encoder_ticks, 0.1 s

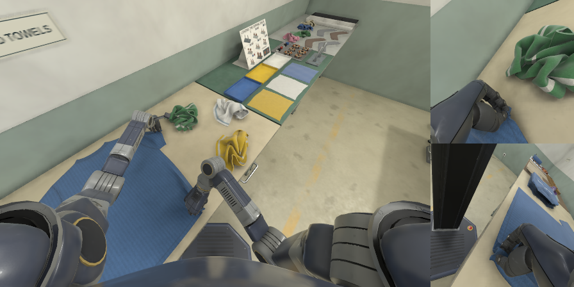R joints -60 12 22 90 32 -106 -94, 238 66 817, 2 -2 -100, -76 65 -2, 0, tips 15 42 122, 17 57 125, 4 55 124, -12 52 122, -28 54 109. L joints 34 48 -52 51 20 -51 29, 668 334 833, 3 -2 -100, -95 -32 -2, 0, tips 12 -44 122, 21 -52 125, 4 -55 126, -13 -47 122, -27 -49 109. Torso joints 630. Base. Head 0 54. Camera 107 2 1481, 58 0 -82, 0 -100 0
1368,2182,2299,3067,2408,846,978,0,15,42,122,17,57,125,4,55,124,-12,52,122,-28,54,109,2440,2594,1459,2633,2274,1464,2374,0,12,-44,122,21,-52,125,4,-55,126,-13,-47,122,-27,-49,109,630,0,0,2048,2048,2667

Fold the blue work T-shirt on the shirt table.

1354,2188,2283,3083,2380,841,1008,0,20,72,106,20,38,116,4,48,121,-12,52,122,-28,55,109,2492,2580,1473,2721,2295,1423,2348,0,20,-73,106,19,-33,116,5,-42,119,-13,-47,122,-27,-49,109,631,0,0,2048,2049,2667
